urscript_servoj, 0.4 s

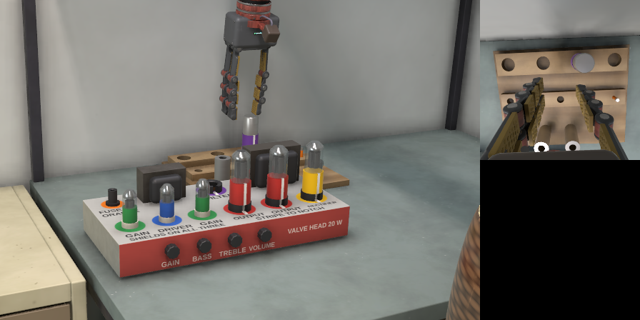R joints 0 60 12 42 0 58 0, 885 4 132, 12 1 -99, 0 -100 -1, 46. Torso joints 294. Base. Camera -405 690 505, 84 -44 -32, -46 -89 3
servoj([-0.0011, 1.0437, 0.2158, 0.7382, 0.0087, 1.0141, 0.0019])
rq_move(167)
set_torso([0.294])
set_base([0.000, 0.000, 0.0000])

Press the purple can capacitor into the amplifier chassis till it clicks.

servoj([0.0439, 1.2472, 0.0910, 0.5238, 0.0174, 1.1192, -0.0454])
set_base([0.000, 0.000, 0.0001])
